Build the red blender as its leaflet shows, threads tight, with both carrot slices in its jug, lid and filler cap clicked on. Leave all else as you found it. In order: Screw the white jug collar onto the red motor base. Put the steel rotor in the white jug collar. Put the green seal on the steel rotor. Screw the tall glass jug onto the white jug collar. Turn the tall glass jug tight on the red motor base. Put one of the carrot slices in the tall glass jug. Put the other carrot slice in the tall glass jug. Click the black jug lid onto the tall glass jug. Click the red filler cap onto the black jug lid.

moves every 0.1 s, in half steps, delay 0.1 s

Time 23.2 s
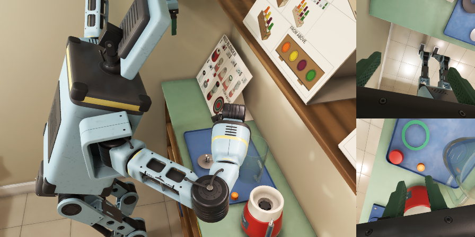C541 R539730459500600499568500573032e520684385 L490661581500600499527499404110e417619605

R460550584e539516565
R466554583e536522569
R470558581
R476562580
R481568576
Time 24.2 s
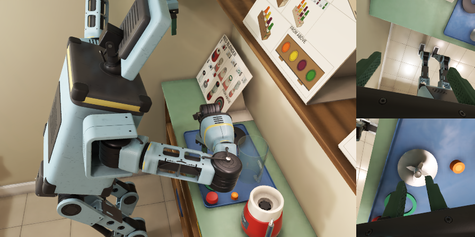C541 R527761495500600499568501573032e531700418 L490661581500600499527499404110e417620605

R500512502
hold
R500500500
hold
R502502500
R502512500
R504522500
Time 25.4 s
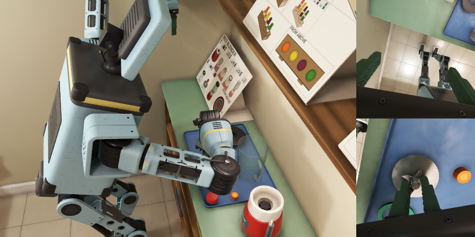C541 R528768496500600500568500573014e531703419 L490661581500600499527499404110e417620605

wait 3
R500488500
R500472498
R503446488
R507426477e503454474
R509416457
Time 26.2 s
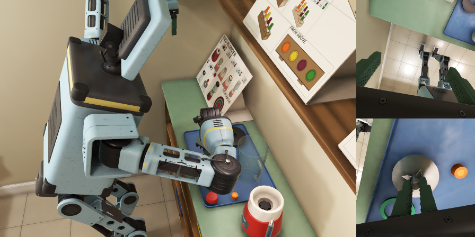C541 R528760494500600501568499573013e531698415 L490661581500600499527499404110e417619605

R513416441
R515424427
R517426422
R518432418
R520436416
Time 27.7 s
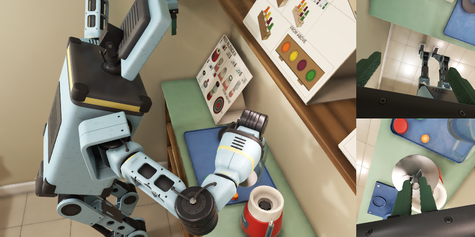C541 R556717429500600501568500573013e508680370 L490661581500600499527499404110e417620605

R568526452
R554534470
R534532486e507502507
R515526494
R504512498
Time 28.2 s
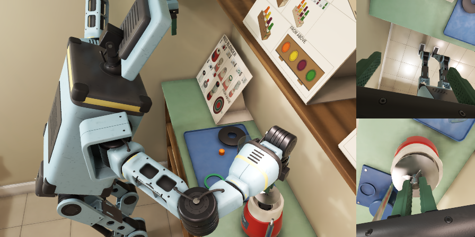C541 R570725419500600500568500573013e510682372 L490661581500600499527499404110e417620605

hold
hold
hold
R502510500
R502522500
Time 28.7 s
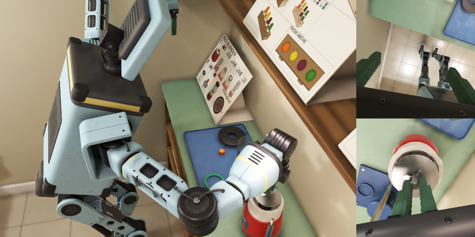C541 R570726419500600500568500573013e510682372 L490661581500600499527499404110e417620605

R502530502
R500532502
R498534500
R500532500
R500524500
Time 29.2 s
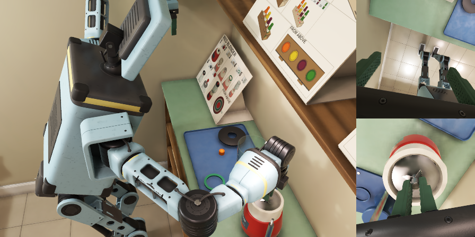C541 R571735419500600500568500573013e510685371 L490661581500600499527499404110e417620605

R500516500
R500508500
R500502500
hold
hold
R500502500500500500517
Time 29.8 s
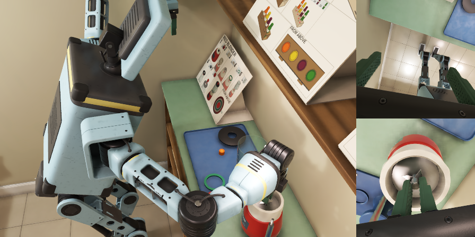C541 R571737419500600500568500573013e510686371 L490661581500600499527499404110e417620605

hold
hold
hold
R500492500
R500480500
R498466502
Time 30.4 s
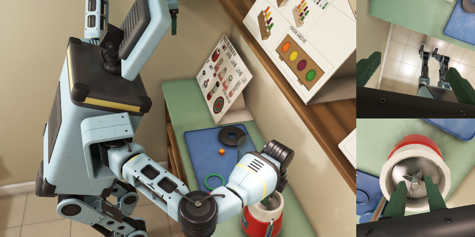C541 R571736419500600500568500573030e510685371 L490661581500600499527499404110e417620605

R491454505500498500500
R478452514500492500500
R461460524500486502500
R443474536498480502500
R428488548498474500500
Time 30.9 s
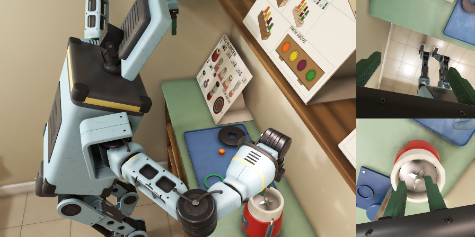C541 R566726422500600500564500577030e509683371 L490661581500600499527499404110e417620605

R423504557500470500500e493498493
R424522563502468502500
R429538568502468502500
R437550571500468500500
R447560572500466500500
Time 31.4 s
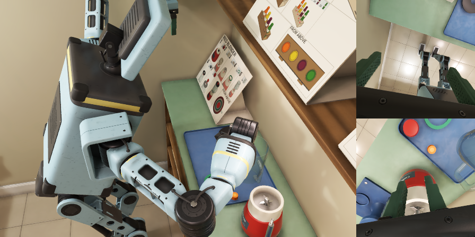C541 R546729437500600500540500591030e509684370 L490661581500600499527499404110e417620605

R457568571500466502500e534520536
R468574569500468502500e535520540
R474578567502470500500e535534548
R482582562502476500500e532538550
R489586557e528542550
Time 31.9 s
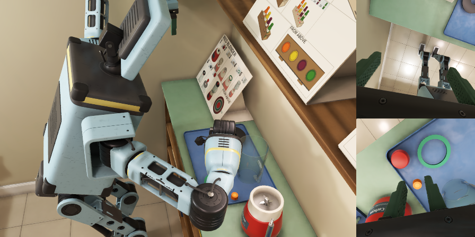C541 R534750458500600499509501600030e519692384 L490661581500600499527499404110e417619605

R494582548500496500500
R498572534
R500556520
R501538508
R502520504
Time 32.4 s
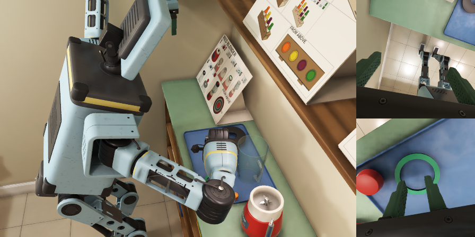C541 R533769468499600499505501600030e523701393 L490661581500600499527499404110e417619605

R500508502
hold
hold
R500508498
R498518498
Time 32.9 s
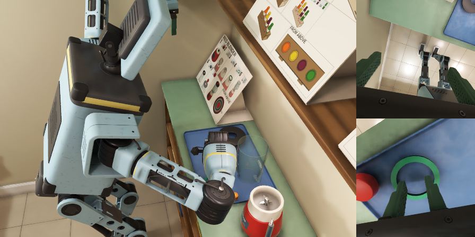C541 R533771468500600499505501600030e523702393 L490661581500600499527499404110e417619605

R498520498502500498500
R500516500502500498526
R500510500
R500506500
hold
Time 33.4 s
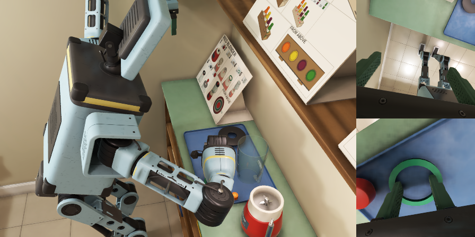C541 R533775468500600500505500600047e522704392 L490661581500600499527499404110e417619605

hold
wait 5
R500486500
R500468500
R500436498
R501412492
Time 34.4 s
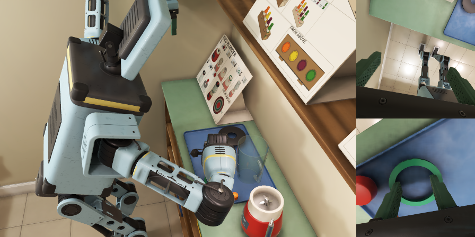C541 R533770468500600500505500600047e522701391 L490661581500600499527499404110e417619605

R503400478
R504400464500504502500e488446466
R510404447500514502500
R518412434500522500500
R527424425500528500500
